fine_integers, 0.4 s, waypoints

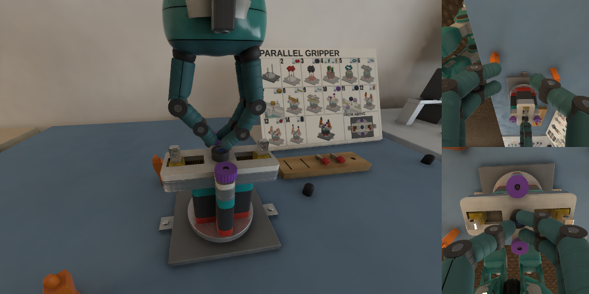R 373 -38 162, 0 0 -100, -1 -100 0, 1, tips 0 -8 144, 12 9 146, -12 11 145. L 343 252 222, 1 -31 -95, 100 -7 3, 31, tips 0 24 145, 12 -24 146, -12 -24 146. Base. Head -9 30. Camera 197 -15 249, 85 -14 -51, -16 -99 0
37283,-3847,16225,-31380,91,-32,120,0,-844,14412,1152,911,14572,-1151,1060,14549,34314,25194,22233,21203,19671,-3044,3094,0,2449,14523,1151,-2352,14630,-1151,-2359,14602,0,0,0,-1623,5320

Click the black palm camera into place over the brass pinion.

37259,-3861,15332,-31496,79,-133,455,0,-1144,14512,1151,1012,14582,-1151,1060,14649,34298,25163,22213,21267,19652,-3070,3006,0,2372,14517,1151,-2275,14618,-1152,-2334,14599,-31,-46,-4,-1600,5317
